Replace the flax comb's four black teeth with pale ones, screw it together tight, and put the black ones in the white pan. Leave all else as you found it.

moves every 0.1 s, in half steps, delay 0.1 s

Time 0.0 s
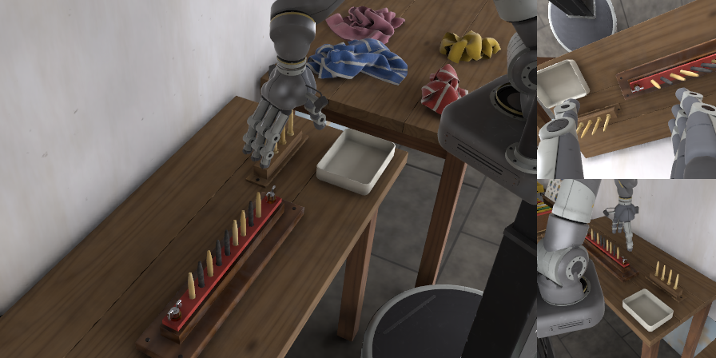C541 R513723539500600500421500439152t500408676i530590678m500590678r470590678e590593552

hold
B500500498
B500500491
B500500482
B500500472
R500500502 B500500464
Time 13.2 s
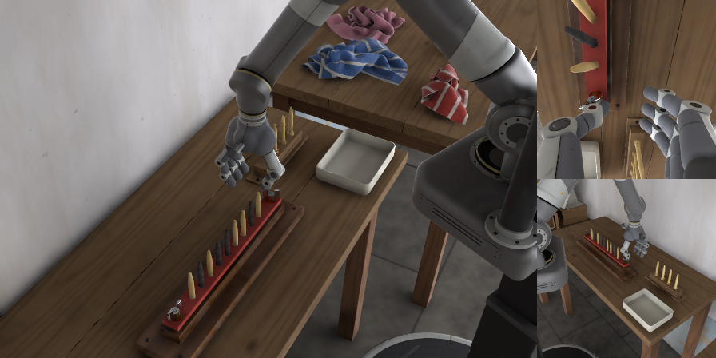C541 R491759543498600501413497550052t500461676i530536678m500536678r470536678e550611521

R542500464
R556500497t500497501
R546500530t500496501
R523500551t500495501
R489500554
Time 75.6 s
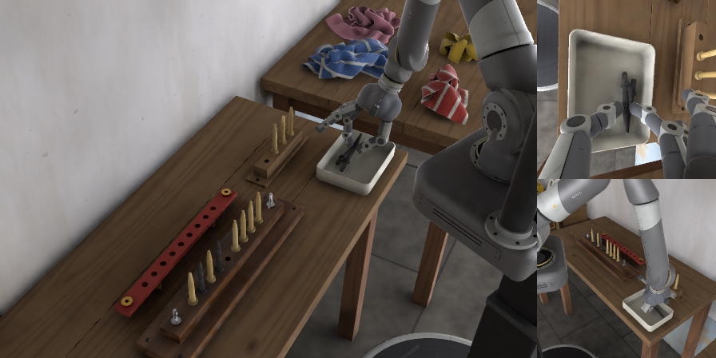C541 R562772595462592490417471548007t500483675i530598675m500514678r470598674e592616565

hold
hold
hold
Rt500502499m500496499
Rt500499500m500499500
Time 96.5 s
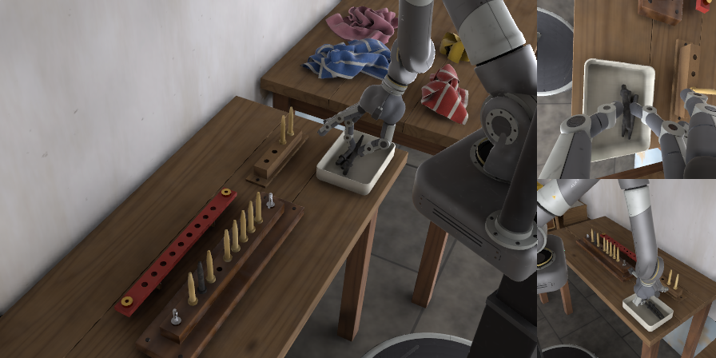C541 R562766585461592490417470547007t500483675i530596675m500514678r470604673e577612555

R510524527
R507524523t500504499
R504522516e492524515
R501512510
hold
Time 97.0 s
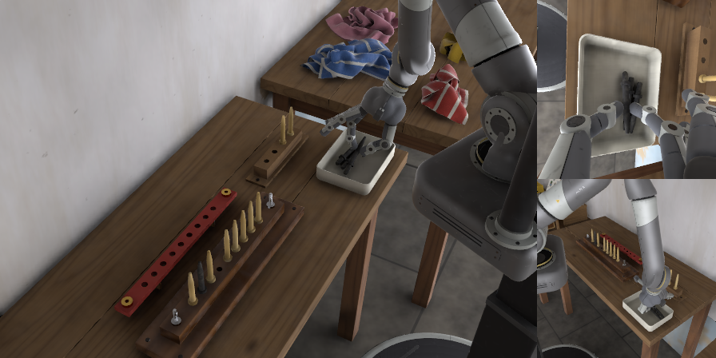C541 R564772592461592490417470547007t500483675i530598675m500514678r470606671e577619561

Ri500501499r500504497
hold
hold
Rt500502499m500496498r500503498
Rt500501500m500499500r500501499
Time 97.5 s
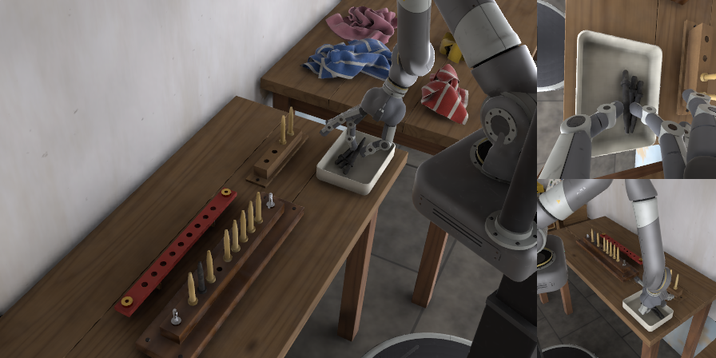C541 R564773593461592490417470547007t500483675i530599674m500514678r470605672e576619561

Rt500499500i500499501m500501500
Rt500497500m500502500
Rt500496500m500504500r500504498
Rt500493500i500504498m500507500r500508495
Rt500493500i500515491m500508500r500510493
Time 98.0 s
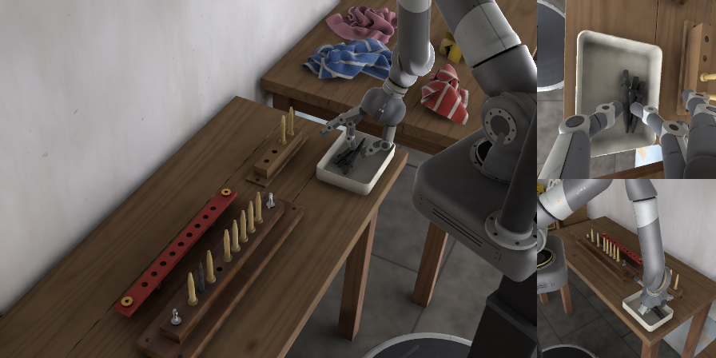C541 R564773593462592490417470547012t500481676i530598674m500517678r470602674e576619561

Rt500494500i500516490r500513491
Ri500516490
Ri500511492r500511491
Ri500509493r500509493
hold
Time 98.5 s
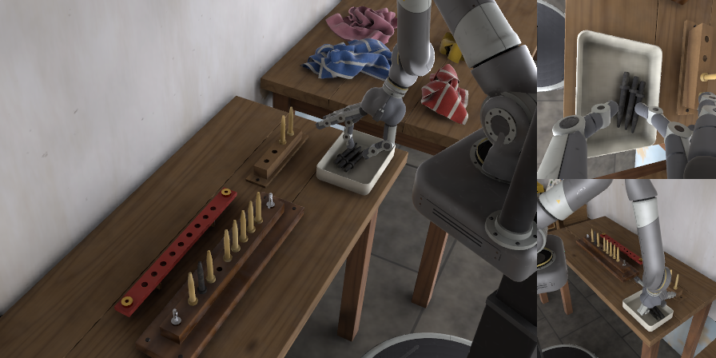C541 R564773593462592490417470547027t500474676i530620661m500525678r470618663e576619561

R500492500
R500474500i500505496r500501499
R502450500
R502424498r500502498
R496408499i500501499
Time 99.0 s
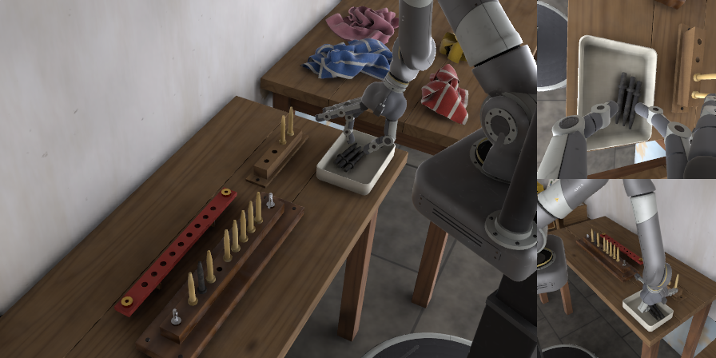C541 R564767593462592491417470547028t500473676i530624658m500525678r470623659e577615558

R484402502500498498500
R464412505501494494500r500503497e491450429
R435434511505488489500r500503497e467472436
R411460516508486485500
R398482519510484485500
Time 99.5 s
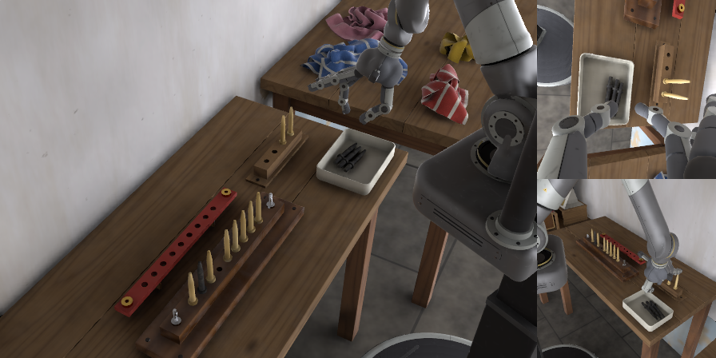C541 R557744594466594491414472543028t500473676i530625657m500525678r470623659e577601540

R396494520512484484500
R397500517512484484500
R395500516512484484500
R395500516510484485500e429544469
R405510516510486487500e432550477
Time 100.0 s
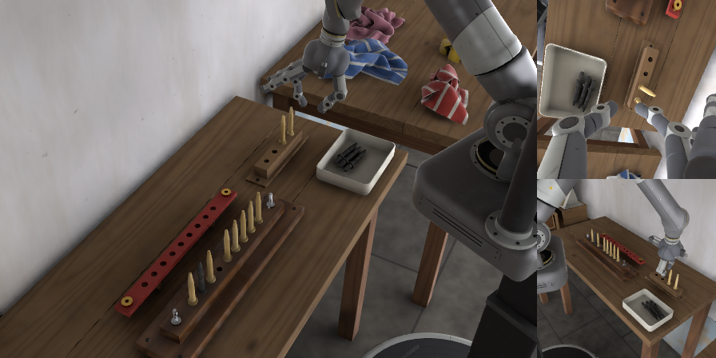C541 R529741599482598497405483527028t500473676i530625657m500525678r470622659e560607531

R431536511509488491500e444552491
R459558507505492495500e458550505
R482568504e472544516
R496566503502500500500e483534520
R502554502e490526519
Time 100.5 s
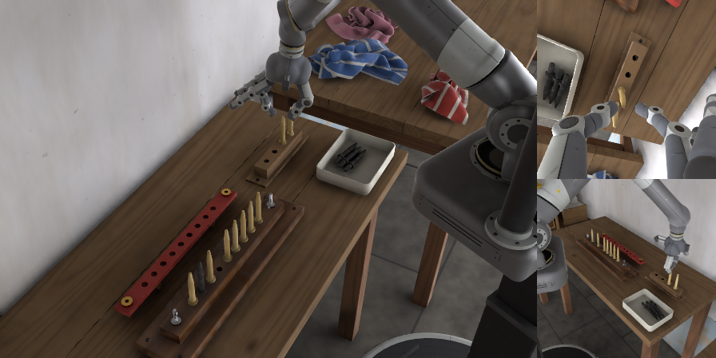C541 R512752602491600501402491517028t500473676i530625657m500525678r470622659e545621529

R502538500e496518513
R502518500e499508506
Re500500502
R502498500
hold
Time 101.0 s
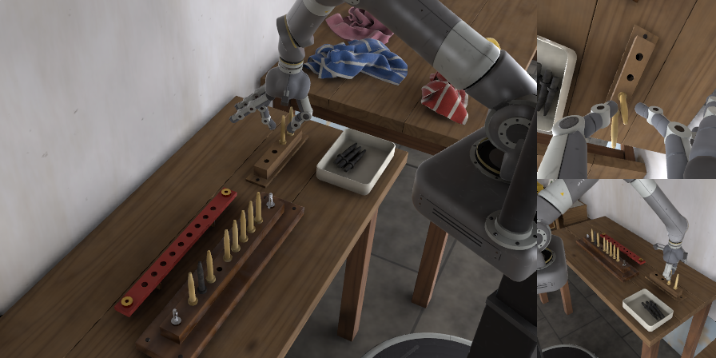C541 R512761602491600502402491517028t500473676i530625657m500525678r470622659e544625532

Rt500504500m500494499r500502498
R502500500
R504500497t500504500m500494500
Rt500504500m500495500r500503497
Rt500504500m500496500
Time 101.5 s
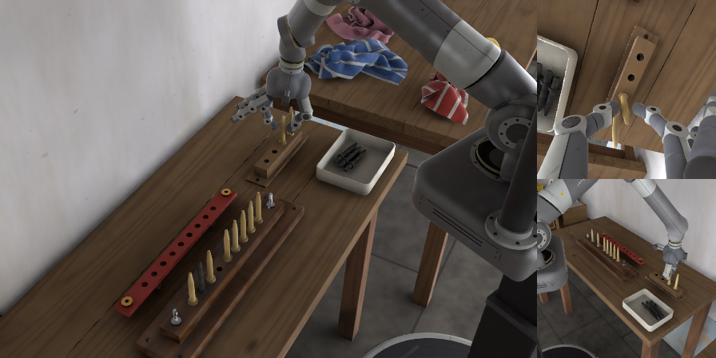C541 R513761602491600502402490517019t500477676i530625657m500520678r470621660e544625532

Rt500504500m500495500
Rt500504500m500495500
Rt500504500m500495500
Rt500499500m500499500
Rt500504499i500498502m500493497r500503497
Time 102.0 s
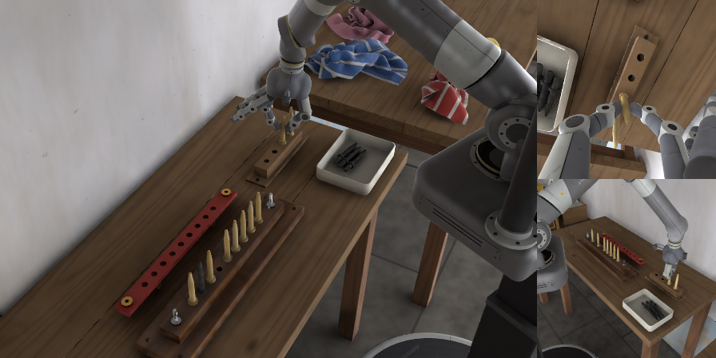C541 R513761602491600502402490517009t500481676i530625657m500514678r470621661e544625532

R500494502t500509496i500494505m500486493r500499501
R500478500t500513494i500493506m500480490r500495504
R500458500i500492506m500482492r500493505
R502444500t500512495i500492506m500481492r500492506
R502432500i500492506r500492505
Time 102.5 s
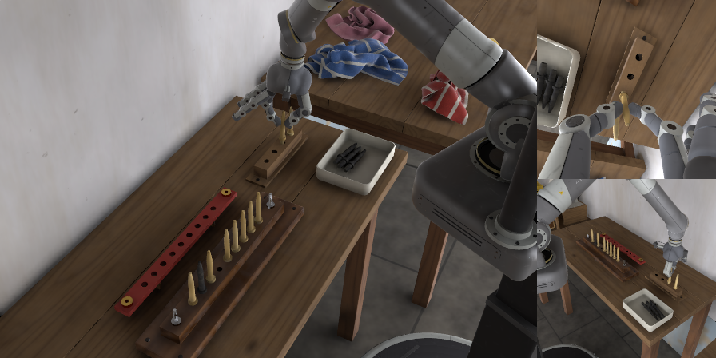C541 R513756602491600502402490517006t500483675i530618663m500512677r470615665e545622531

R500414500i500492505r500492505e520458471
R497402492i500492505r500493504e523454463
R493400477i500492505r500492504e527452456
R486414455i500492505r500493504e525454448
R477442430i500493504r500493503e519460441
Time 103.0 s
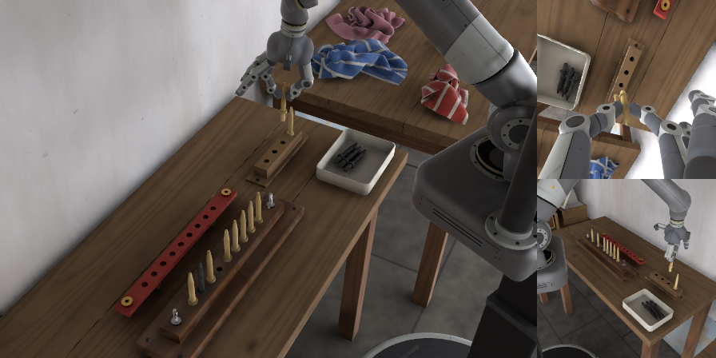C541 R512732599490599502402490517006t500483675i530606671m500512677r470604672e552610522

R470468411r500494503e514468436
R467486401e510476436
R467496399e508480440
R467500399i500498501r500498501e509484442
R467500399e509486444
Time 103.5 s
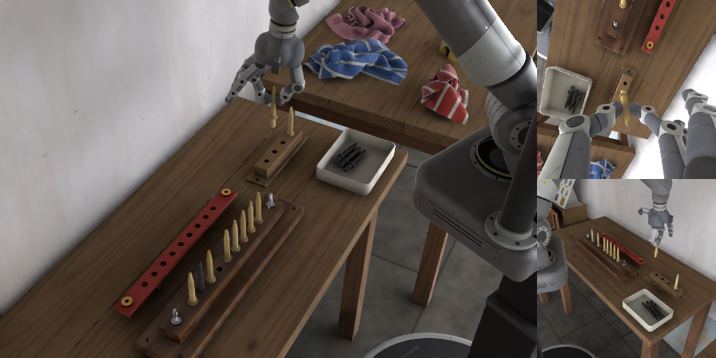C541 R504723576490600502402490517006t500483675i530599675m500512677r470596676e556601505

R467498399e511488446
R467498401e511490448
R467500399e509494448
R467500399e509496448
R467498399e510496450
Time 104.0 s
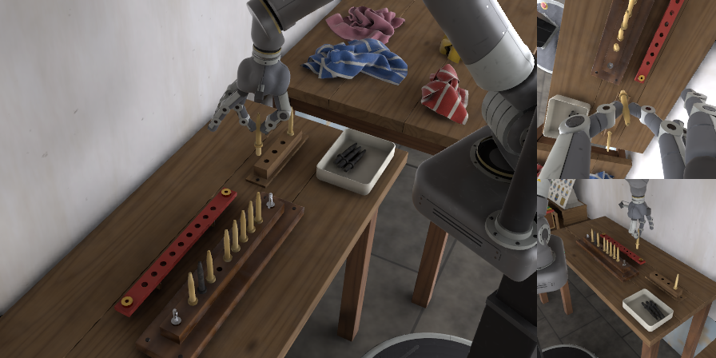C541 R495723548491600502402490517006t500483675i530598676m500512677r470595677e559598489

R467498401e510498452
R467498401e508502453
R467500399e506504453
R467500399e506506455
R467498399e506508455
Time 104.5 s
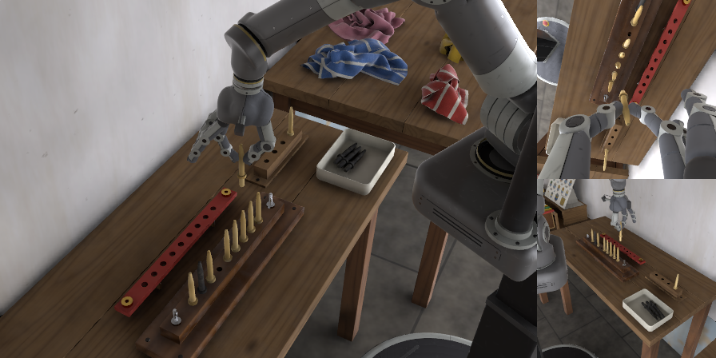C541 R486723520491600502402491517006t500483675i530598676m500512677r470595677e561598476

R469498401e504510455
R469502401e500514456
R467508401e496518456
R473526419e489524461
R486558453e475532475
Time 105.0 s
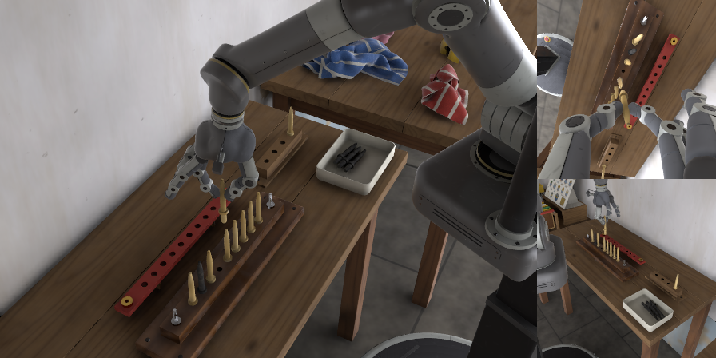C541 R477723492491600502402491517006t500483675i530598676m500512677r470595677e562602463

R494580485e464536489
R498588500498500502500e461536495
R501580504
R503562504
R502540502
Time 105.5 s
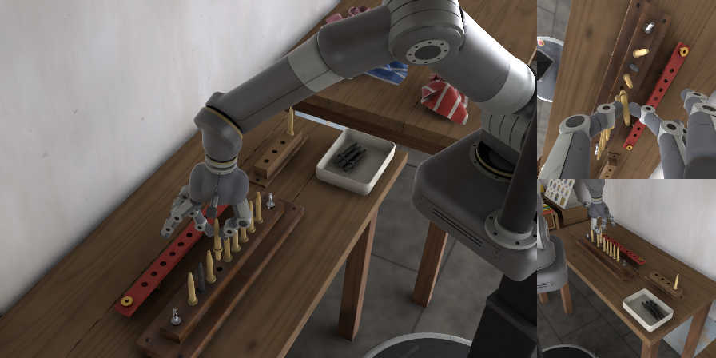C541 R474744486491600502402491517006t500483675i530598676m500512677r470595677e553612458

R502518502
hold
R500498502
hold
hold
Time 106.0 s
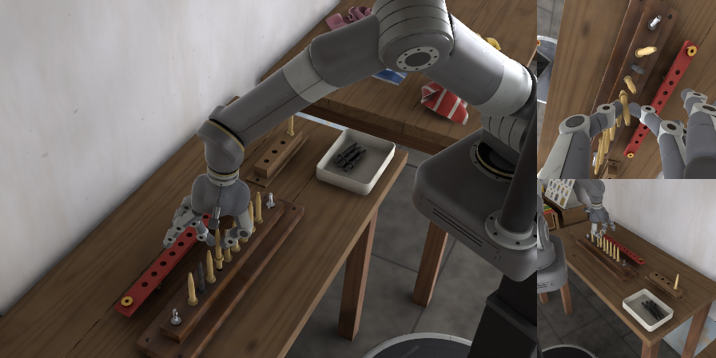C541 R475749486490600502402490517006t500483675i530598676m500512677r470595677e550614459

R500500502
R498502502
R498506502
R500508502
R502510502
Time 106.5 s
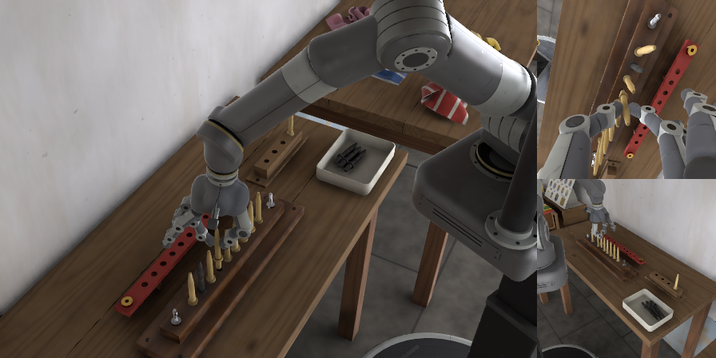C541 R474750486490600502402490517006t500483675i530598676m500512677r470595677e550614459

R502512500498500500500
R500516500
R500520500
R500522500
R500520500
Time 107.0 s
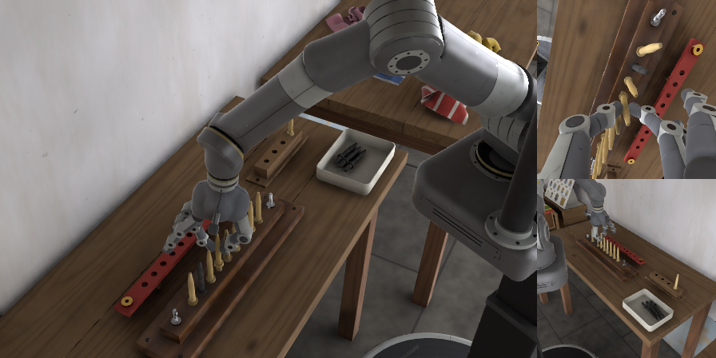C541 R474754486490600501402490517006t500483675i530598676m500512677r470595677e548616460

R500516500
R500512500
hold
hold
hold
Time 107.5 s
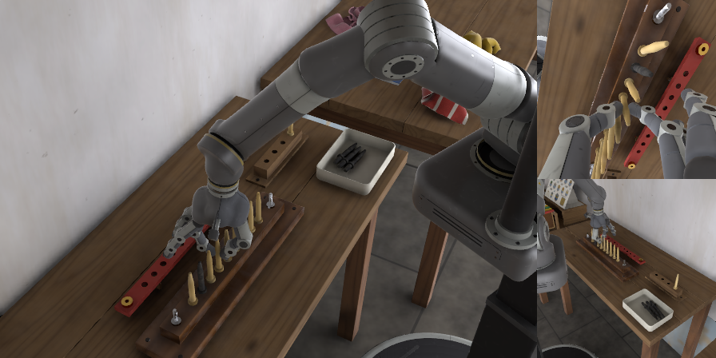C541 R474758486490600501402490517006t500483675i530598676m500512677r470595677e546618460

Rt500509497m500486494
Rt500503499m500495498
Rt500499500m500501500
Rt500498500m500502500
Rt500497500m500503500
Rt500496500m500503500
Rt500491500i500513492m500510500r500515492
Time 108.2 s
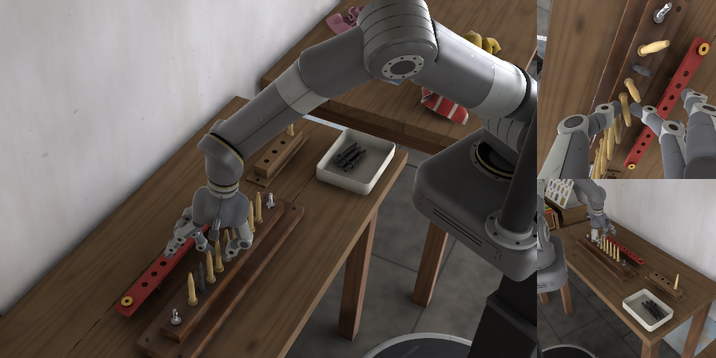C541 R474758486490600501402490517012t500480675i530598676m500515678r470595677e546618460

Rt500494500i500520488r500519489
Ri500520487r500519489
Ri500513490r500516489
Rr500511491
Ri500505496r500507494
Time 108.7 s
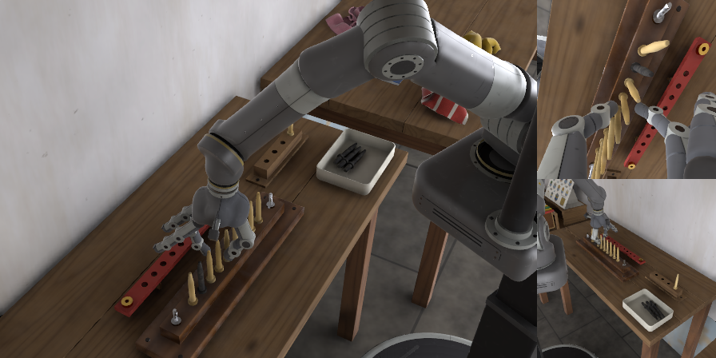C541 R474758486490600501402490517027t500474675i530617663m500525678r470619662e546618460

Rr500505496
hold
Ri500505496
hold
hold
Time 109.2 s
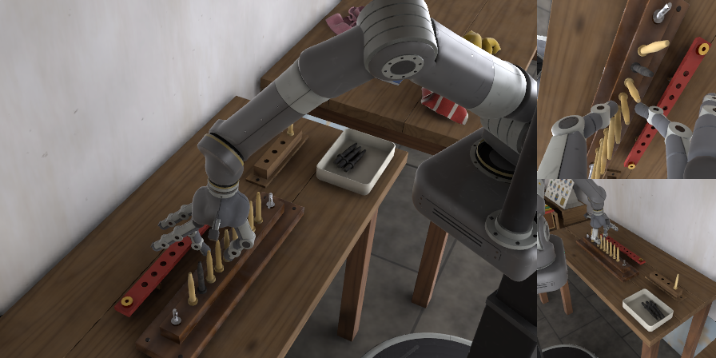C541 R474758486490600501402490517028t500474675i530623659m500525678r470624657e546618460

hold
R500498498i500501499
R492494485
R484492470502500500500
R473496449e503522461
R466500438e500530458
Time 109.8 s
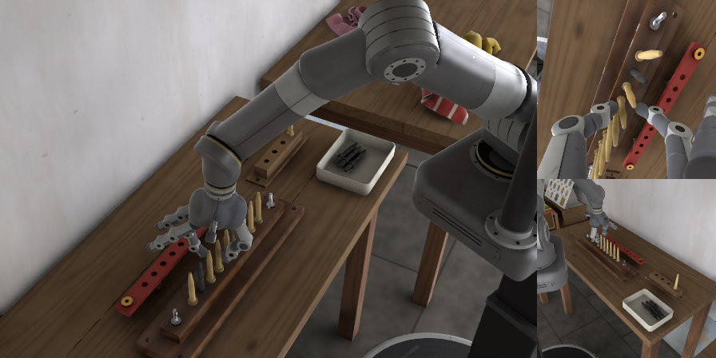C541 R473757483490600501402490517028t500474675i530625657m500525678r470625657e546619458

R471504447
R481506464
R490502483
hold
R500500500
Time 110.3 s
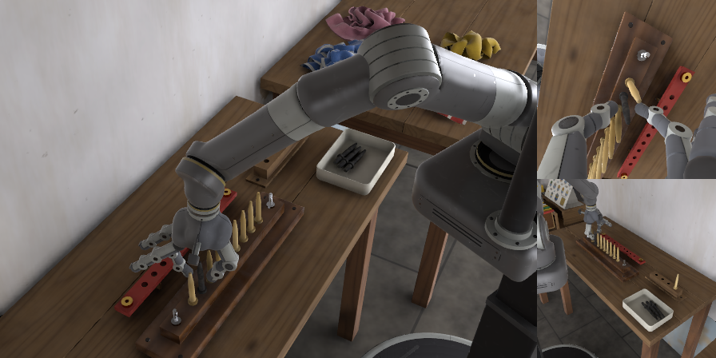C541 R466757471491600502402490517028t500474675i530625657m500525678r470625657e546625451

hold
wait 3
R502498500
hold
hold
hold
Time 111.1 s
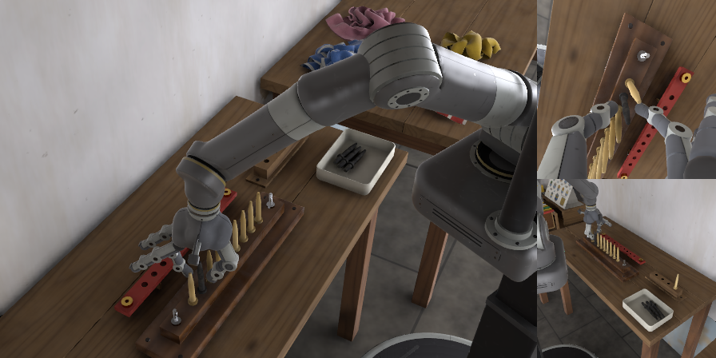C541 R466757471490600502402490517028t500474675i530625657m500525678r470625657e546625451

Rt500503500m500495500
R500502502
Rt500503500
Rt500503501m500495500
Rt500503501
Rt500504500m500495500
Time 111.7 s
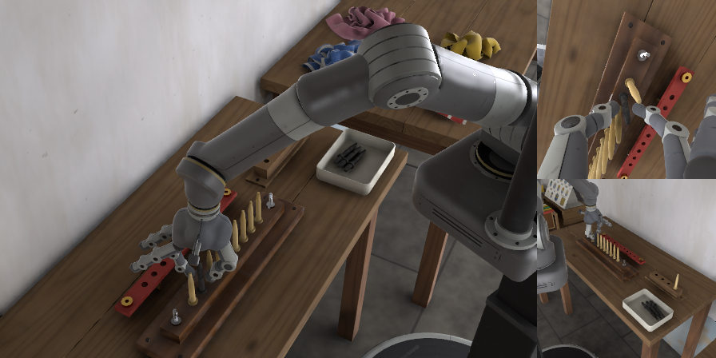C541 R466758472490600502402490517019t500477675i530625657m500520678r470625657e546625451

Rt500505500m500495500
Rt500505500m500495500
Rt500505500m500495500
Rt500501499m500497499
Rt500504498i500496503m500492496r500497503
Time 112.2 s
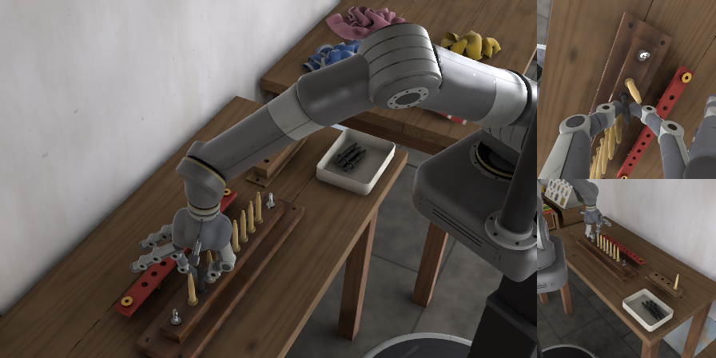C541 R466758471490600502402490517009t500482676i530625657m500514679r470625657e546625451

Rt500508497i500493506m500487494r500493506
Rt500509496i500493506m500486494r500493506
Rt500510496i500492506r500492506
Ri500492506r500492506
Rt500509497i500492506r500492506
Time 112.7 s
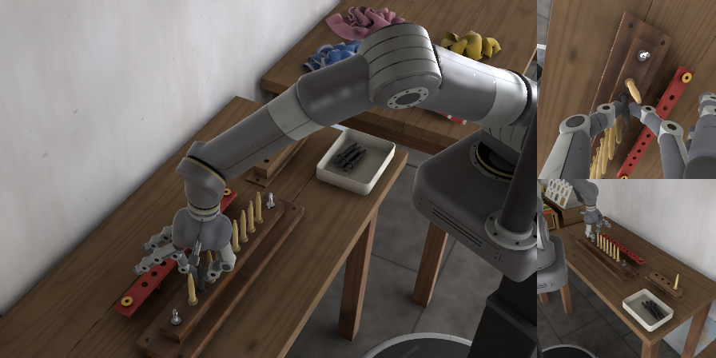C541 R466758471490600502402490517007t500483675i530617663m500513677r470617663e546625451

Ri500492505r500492505
Ri500492505r500492505
Ri500492505r500493504
Ri500492505r500492504
R500490500
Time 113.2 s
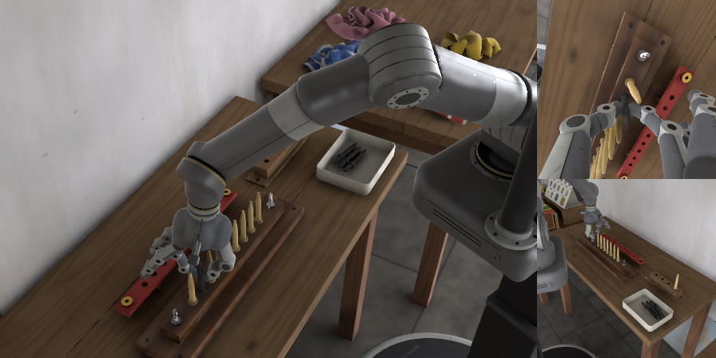C541 R466758471490600502402490517007t500483675i530605672m500513678r470605671e546625451

R500472500i500497501r500494503
R502454500r500494503
R502440500i500499500
R500426502i500497501
R502410502e535458504
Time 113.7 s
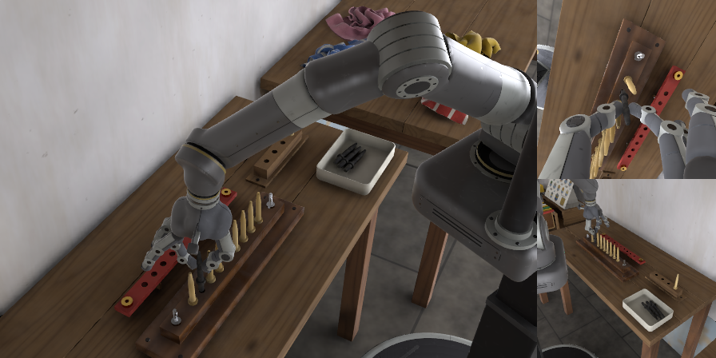C541 R466748471490599502402490517007t500483675i530599675m500513678r470596676e549619452

R514404514i500496501e543450508
R533412534498502502500e549440522
R549436554497504504500
R564466570497506504500
R571490577497508504500
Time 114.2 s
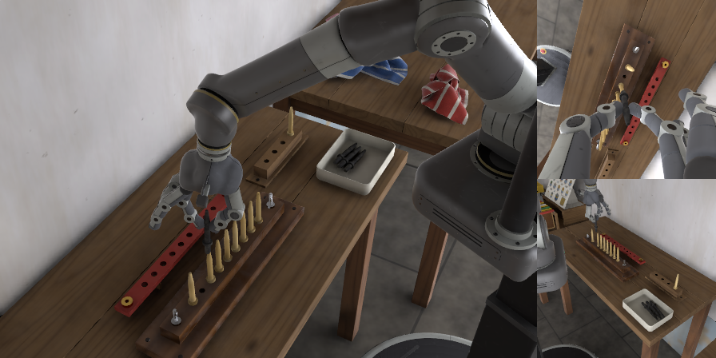C541 R473726478487599500403488519007t500483675i530594676m500513678r470595676e562604457

R573500579497506504500
R575500579497506504500e537462550
R575500579495506505500e537466550
R573502579497506504500
R573502579497508504500
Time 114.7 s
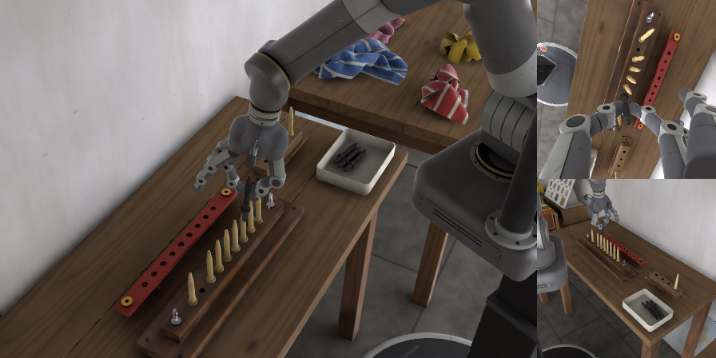C541 R493724500482598497405483526007t500483675i530594676m500513678r470595676e573592471

R573500579497508504500
R575500579497506504500
R575502579497506504500
R573502579497506506500e530486544
R573502579497506506500
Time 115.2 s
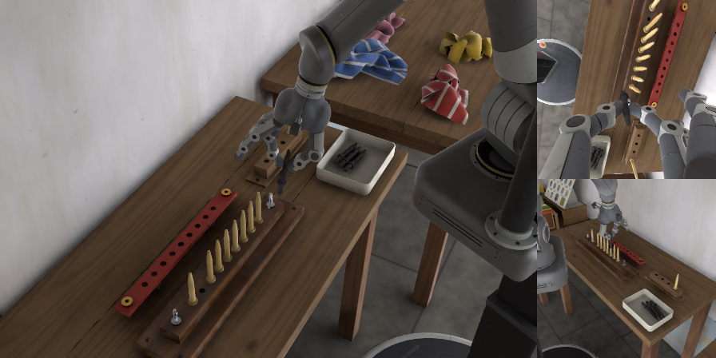C541 R513725522476597494408479532007t500483675i530594676m500513678r470595676e584584488

R573502577497508504500
R573502579497508504500
R571500579495506505500
R573502579495506505500
R573502579497506504500
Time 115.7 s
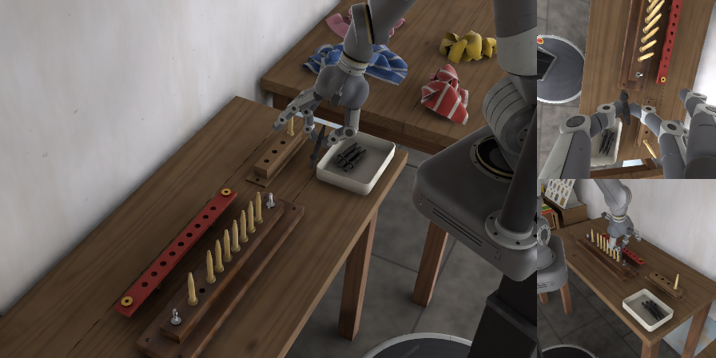C541 R533725544469595492411475539007t500483675i530594676m500513678r470595676e591582499

R573508579497506504500e482510535
R573516577497506504500e465518543
R566534570497506504500e449528559
R556558561499506504500e436540579
R542580547498504502500e433552587
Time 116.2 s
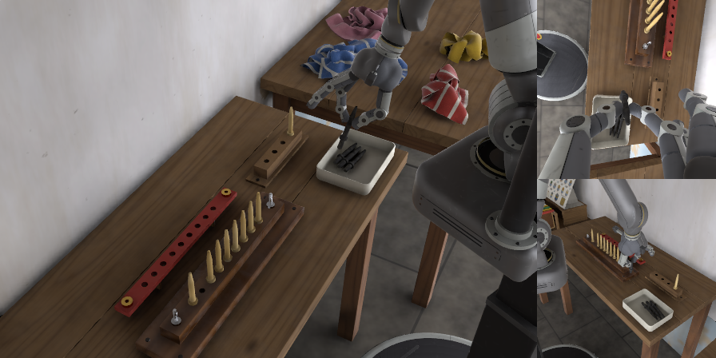C541 R553729564464593490415472545006t500483675i530594676m500513678r470595676e584586512

R526592527e437562587
R512586513500502502500e449558569
R504564503e466544549
R502536498502500500500
R500514498
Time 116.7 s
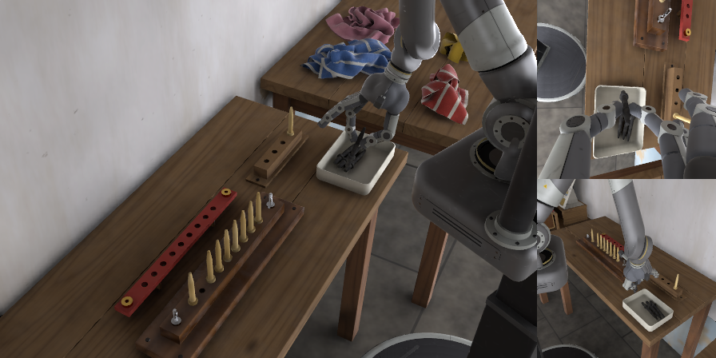C541 R559751572461592489417471548006t500483675i530594676m500513678r470595676e569602533

hold
hold
hold
R500516502t500508497m500489496
R502536502t500507497m500490496
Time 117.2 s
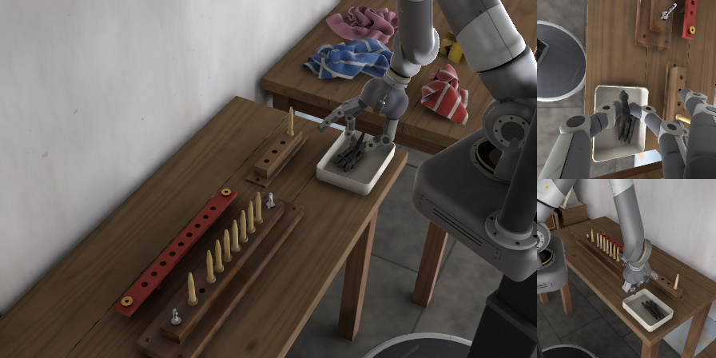C541 R559752572462592490417471547006t500483675i530594676m500513678r470595676e568603534

R505548507t500506498m500491497
R508548513m500492497
R513534522t500505498
R516516528i500501500m500492497
R516510532i500502500r500501499
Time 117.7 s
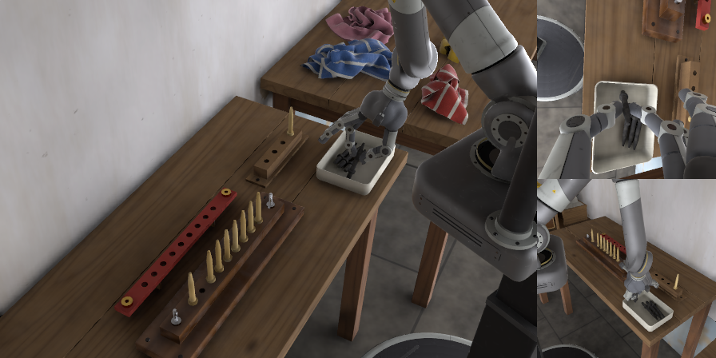C541 R561763575462592490417471547007t500482676i530594676m500513678r470595676e564612543

R516512532m500493497r500502499
R514514532i500502499
R512518531t500504498r500502499
R512520529i500502499r500502499e495528523
R509524525i500502499r500502499
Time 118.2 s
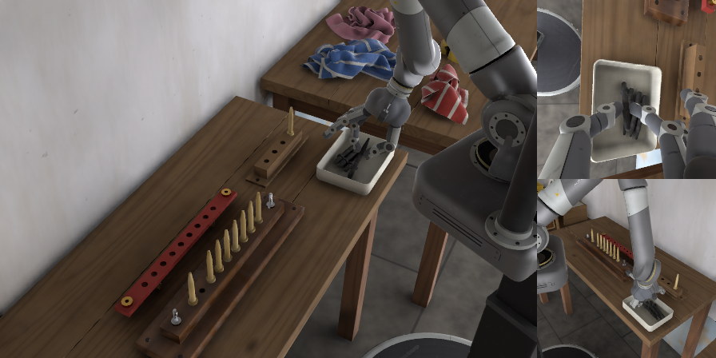C541 R565767584462592490417471547007t500483675i530597675m500513678r470597676e565617551

R507524521t500504499r500502499
R505522520
R503512510
hold
hold
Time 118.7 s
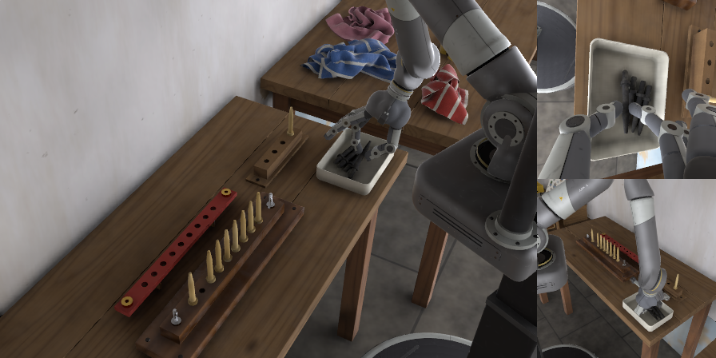C541 R567773589462592490417471547007t500482676i530599674m500513678r470599674e564624556

R500500500
hold
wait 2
R498500500
hold
hold
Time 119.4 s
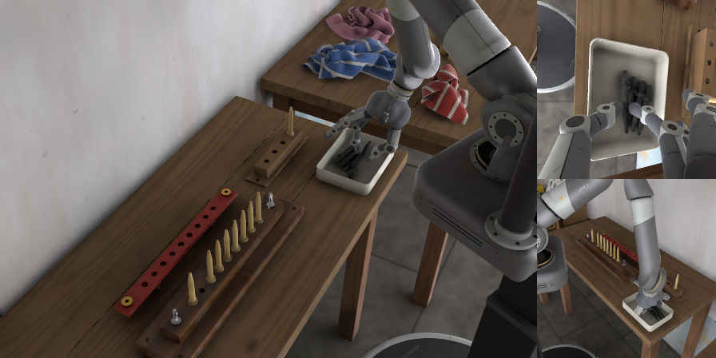C541 R567773589462592490417471547007t500482676i530599674m500513678r470599674e564624556

hold
Rt500502499i500501500m500497499
Rt500501500i500501500m500499500
Rt500498500i500499500m500501500
Rt500497500i500499500m500503500
Rt500496500m500504500
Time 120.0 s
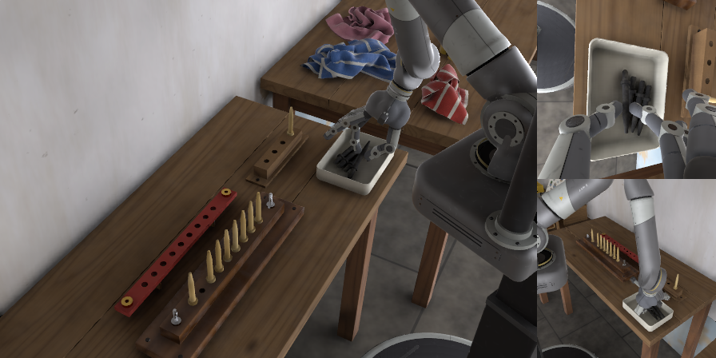C541 R567773589462592490417471547010t500481676i530598674m500515678r470599674e564624556

Rt500492500i500508496m500509500r500507496
Rt500494500i500515492m500508500r500515491
Ri500516490r500519488
Ri500516489r500517488
Ri500512491r500511491
